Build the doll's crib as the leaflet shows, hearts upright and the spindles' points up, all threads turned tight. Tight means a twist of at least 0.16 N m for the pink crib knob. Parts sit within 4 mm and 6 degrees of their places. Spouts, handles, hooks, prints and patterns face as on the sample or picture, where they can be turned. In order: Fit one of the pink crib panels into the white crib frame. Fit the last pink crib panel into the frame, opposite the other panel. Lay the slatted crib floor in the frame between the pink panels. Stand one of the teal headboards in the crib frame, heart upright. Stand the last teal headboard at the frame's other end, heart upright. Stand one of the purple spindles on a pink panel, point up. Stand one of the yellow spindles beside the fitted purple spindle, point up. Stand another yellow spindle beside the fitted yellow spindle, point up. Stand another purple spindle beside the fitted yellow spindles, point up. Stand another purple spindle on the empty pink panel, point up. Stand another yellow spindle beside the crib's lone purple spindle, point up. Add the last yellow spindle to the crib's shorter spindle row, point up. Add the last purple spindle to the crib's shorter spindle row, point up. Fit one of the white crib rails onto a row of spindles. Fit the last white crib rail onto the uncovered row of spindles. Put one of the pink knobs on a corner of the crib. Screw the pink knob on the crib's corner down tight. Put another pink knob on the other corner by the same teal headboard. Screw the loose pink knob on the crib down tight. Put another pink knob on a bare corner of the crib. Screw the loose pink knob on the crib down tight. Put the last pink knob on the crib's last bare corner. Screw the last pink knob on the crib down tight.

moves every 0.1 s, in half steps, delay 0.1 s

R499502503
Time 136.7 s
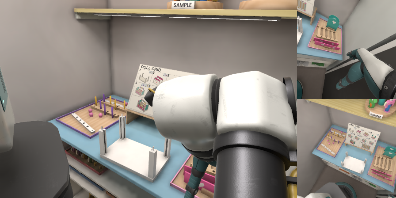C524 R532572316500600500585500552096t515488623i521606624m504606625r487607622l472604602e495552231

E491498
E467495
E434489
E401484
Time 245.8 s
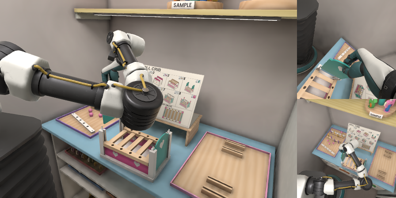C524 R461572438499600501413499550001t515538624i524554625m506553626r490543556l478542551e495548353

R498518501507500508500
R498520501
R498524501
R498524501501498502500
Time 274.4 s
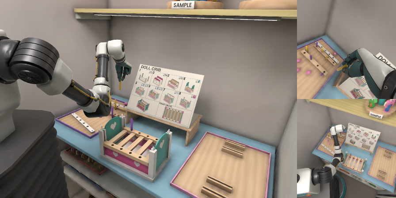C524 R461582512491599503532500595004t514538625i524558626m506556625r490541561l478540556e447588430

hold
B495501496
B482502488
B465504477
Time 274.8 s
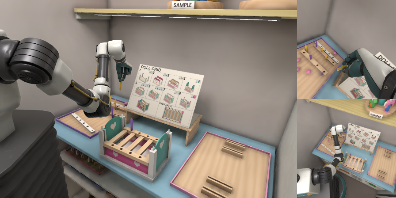C524 R463583510491600503534501594004t514538625i524558626m506556625r490541561l478540556e448588426

B453505469
B451506467
B458505471
B471503480
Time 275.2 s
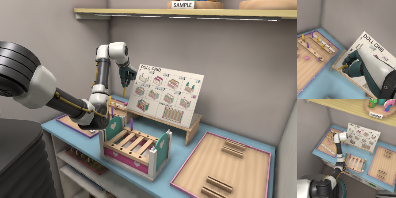C524 R472582480491599505542500591004t514538625i524558626m506556625r490541561l478540556e450588400

B488501491
hold
hold
hold
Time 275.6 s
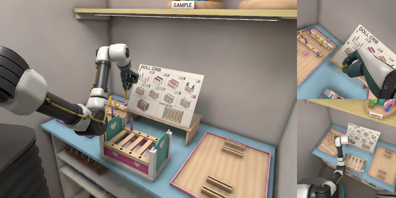C524 R474583477491599504543500590004t514538625i524558626m506556625r490541561l478540556e450588396

hold
hold
hold
hold
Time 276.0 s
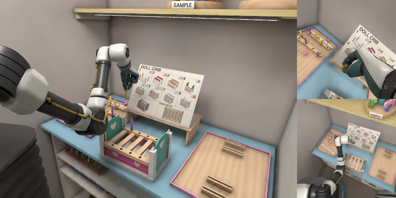C524 R474582476491600504543500590004t514538625i524558626m506556625r490541561l478540556e450588396

R509496479500502500500
R522492455500506500500
R539496428500514500500
R550506415499520498500
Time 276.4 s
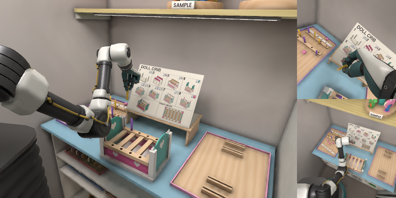C524 R478581469491599505547500588004t514538625i524558626m506556625r490541561l478540556e457589390

R552518408497526495500
R548528409495530493500
R542544411494532492500
R535558418493532493500
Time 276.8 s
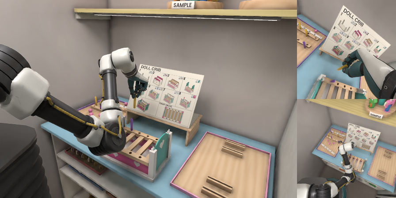C524 R488587452496600504563500578004t514538625i524558626m506556625r490541561l478540556e471590369

R526572433494528495500
R517574451495520496500
R508564470497512495500
R504548485498506497500
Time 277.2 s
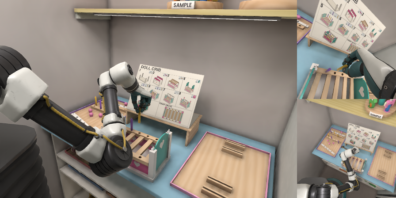C524 R493600441500600501574500567004t514538625i524558626m506556625r490541561l478540556e474592353

R501536494499504498500
R500530497
R498528497
R499522498
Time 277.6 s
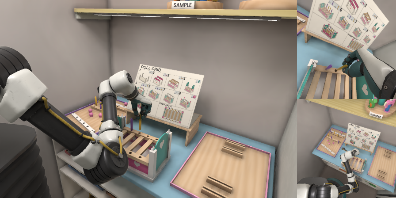C524 R493606440500600500575500566004t514538625i524558626m506556625r490541561l478540556e472594351

R497514500
hold
hold
hold
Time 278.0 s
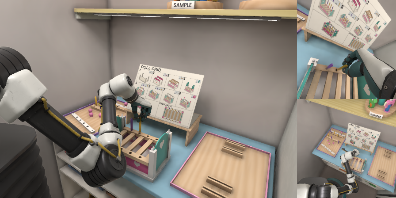C524 R493608440500600500575500566004t514538625i524558626m506556625r490541561l478540556e471595350

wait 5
R498502501
R498502504
hold
R498500501
hold
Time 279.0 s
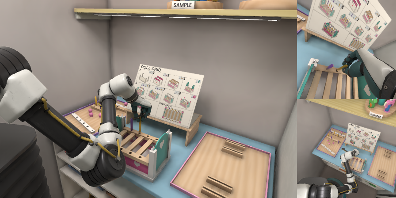C524 R493608440500600500575500566004t514538625i524558626m506556625r490541561l478540556e471595351

hold
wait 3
R498508497501500502500
R495514493502500503500
R497518495
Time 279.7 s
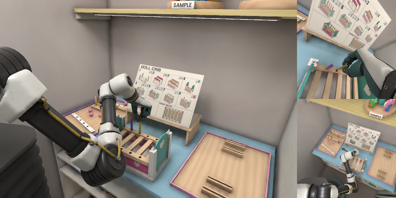C524 R493608440500600501575500566004t514538625i524558626m506556625r490541561l478540556e472594349

R496516498
R497518500
R497520500
R498516501
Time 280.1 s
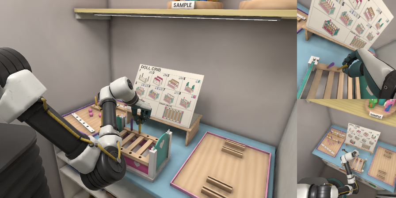C524 R493612440499600501575500566004t514538625i524558626m506556625r490541561l478540556e471595348

hold
hold
hold
Rt501503499m500499500
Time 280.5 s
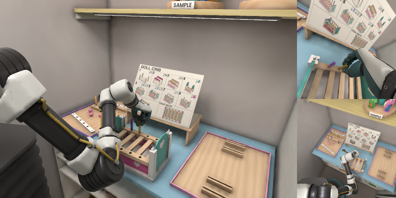C524 R493613440499600501575500566004t514538625i524558626m506556625r490541561l478540556e470596348

Rt500501500i500499500
Rt500499500i500501500m500501500
Rt500497500i500503500m500503500
Rt500495500i500506500m500506500
Rt500483499i500517499m500517499r500500502l500500502
Rt501485500i500512500m500514500l500499503
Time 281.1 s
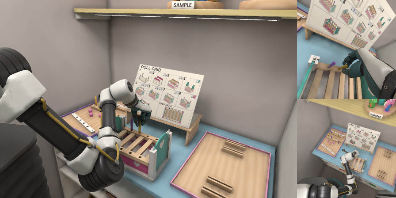C524 R493613440499600501575500566012t514534625i524562626m506560625r490541561l478540556e470596348

Rm500509500r500499503
Ri500501500r500500502l501499502
Rt500499500r500500502
Rr500500502
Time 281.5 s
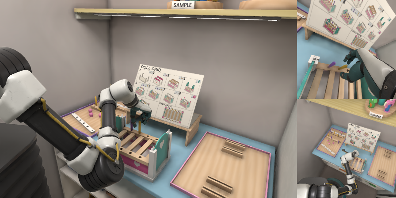C524 R493613440499600501575500566037t515521625i524572626m506572625r490540564l479539559e470596348

Rl500500501
hold
hold
hold
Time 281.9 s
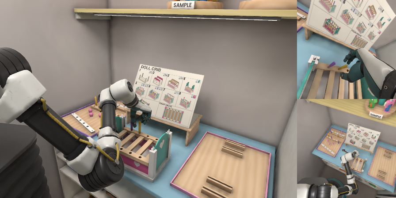C524 R493613440499600501575500566037t515521625i524572625m506572625r490540566l479539560e470596348

hold
R497498500
R497484500
R498466501
R501446504
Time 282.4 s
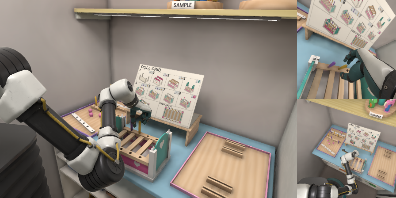C524 R493611440499600501575500566037t515521625i524572625m506572625r490540566l479539560e471595348

R500440510
R502448516
R502466520502498499500
R502484516
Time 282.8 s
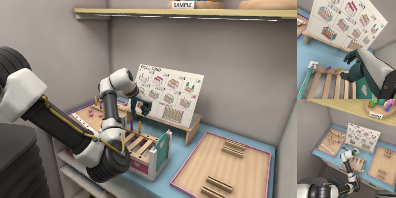C524 R493601442499600501575500566037t515521625i524572625m506572625r490540566l479539560e474592355

hold
hold
hold
B501500503
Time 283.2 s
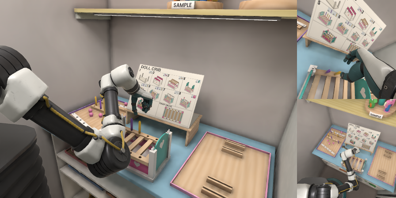C524 R494599443499600502574499567037t515521625i524572625m506572625r490540566l479539560e474592356

B504499513
B508497526
B513496540
R499502503 B516495552
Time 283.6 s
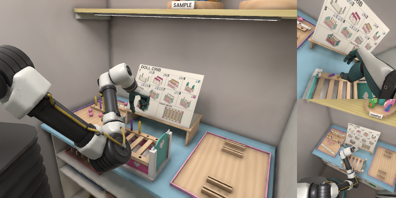C524 R488599454499600502570499572037t515521625i524572625m506572625r490540566l479539560e474592365

B519495562
B522494571
B523494575
B523494576
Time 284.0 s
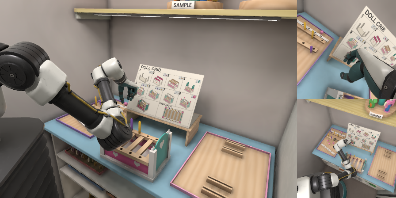C524 R468599483499600502554499584037t515521625i524572625m506572625r490540566l479539560e471592393

B523494577
B522494572
B521494566
B518495557
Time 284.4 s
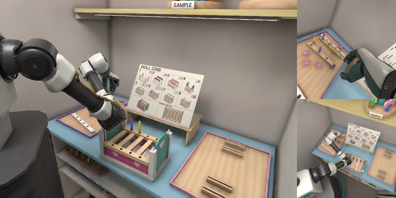C524 R440599509498600501535499594037t515521625i524572625m506572625r490540566l479539560e462592422

B514496547
B510497534
B506498520
hold
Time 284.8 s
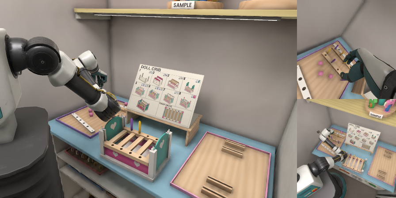C524 R423599520498600501525499597037t515521625i524572625m506572625r490540566l479539560e455592436

hold
hold
hold
hold
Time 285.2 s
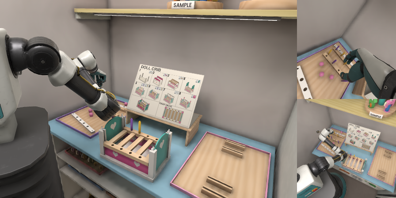C524 R424599519498600501525499597037t515521625i524572625m506572625r490540566l479539560e456592435

R487500522500498500500
R477502547502496500500
R462516571502496500500
R455534583502494500500
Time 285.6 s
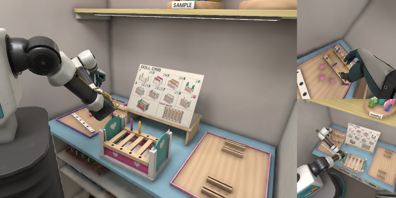C524 R420600527498600502523499597037t515521625i524572625m506572625r490540566l479539560e445595440

R455552587500490498500
R463562583498486496500
R472566573498486496500
R482564561500486498500
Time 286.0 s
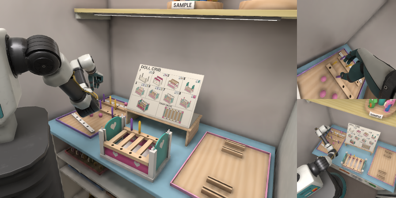C524 R413611543499600500515500599037t515521625i524572625m506572625r490540566l479539560e428594448

R491556540502490498500
R497546524502494500500
R498528510
R498512502
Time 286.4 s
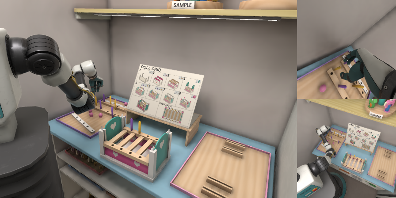C524 R412620550500600500510500599037t515521625i524572625m506572625r490540566l479539560e424593450

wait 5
R500500498
hold
hold
R498516500t500506500i500495500m500495500
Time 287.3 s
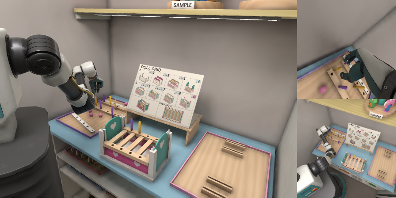C524 R412620550500600500510500599037t515521625i524572625m506572625r490540566l479539560e425593449

R498532500
R496544500t500506500i500495500m500495500
R498542500t500506500i500495500m500495500
R498538500t500505500i500495500m500495500
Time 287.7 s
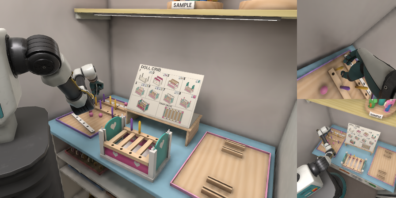C524 R412626550500600500510500599025t515527625i524567625m506567625r490540566l479539560e424594448

R498530500t500505500i500495500m500495500
R498518498t500505500i500495500m500495500
Rt500505500i500495500m500495500
Rt500505500i500495500m500495500
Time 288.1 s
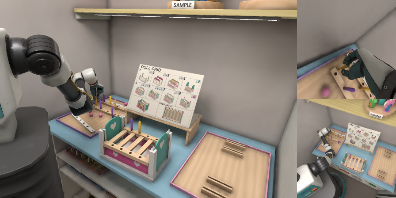C524 R412631550500600500510500599013t515533625i524561626m506561625r490540566l479539560e423595448

Rt500506500i500494500m500495500
Rt500506500i500494500m500495500
Rt500502500i500494500m500495500
Rt500504498i499498499m500499499
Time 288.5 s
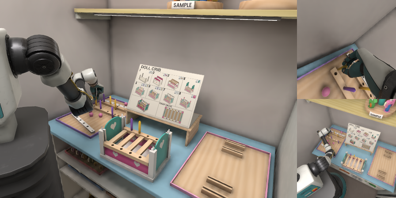C524 R411631550500600500510500599004t515537626i524556626m506556626r490540566l479539560e423595448

Rt500507497i499498498m500499498r500501498l500500498
Rr500500497
Rl501500497
Rt501505499r500500497
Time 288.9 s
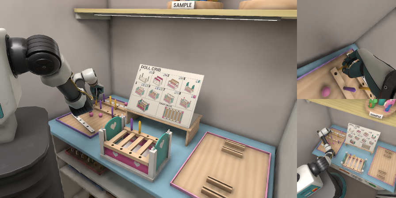C524 R412631550500600500510500599004t515538624i524556625m506556625r490540564l478539558e423595448

hold
R500490500m500497499r500501498l500501498
R500470498
R500440498
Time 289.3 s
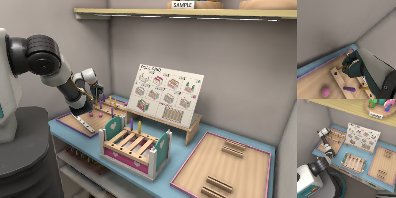C524 R412630550500600500510500599004t515538625i524556625m506556625r490541561l479540556e423595448

R500414494
R502396490
R503388480
R509388468500502498500
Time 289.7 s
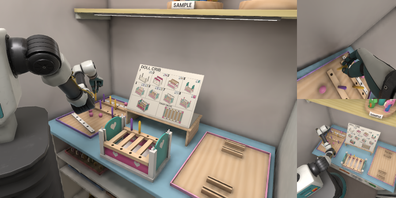C524 R412613549500600500510500599004t515538625i524556625m506556625r490541561l479540555e426592451

R515390454502502498500
R522402439502504500500
R532414427502504500500
R538438429
